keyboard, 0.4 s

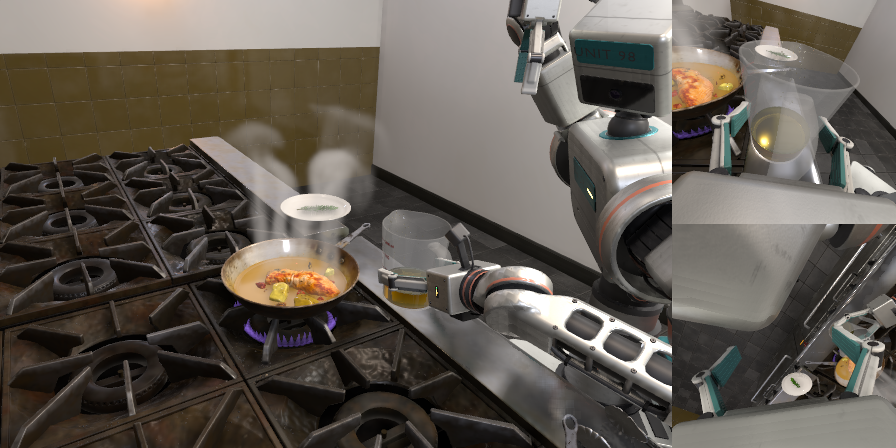R 365 137 956, 0 100 0, -24 0 -97, 144. L 152 435 761, -37 33 87, 92 0 39, 109. Camera 465, 1 41 91, 100 -3 0

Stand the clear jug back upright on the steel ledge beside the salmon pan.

L> f1 z35
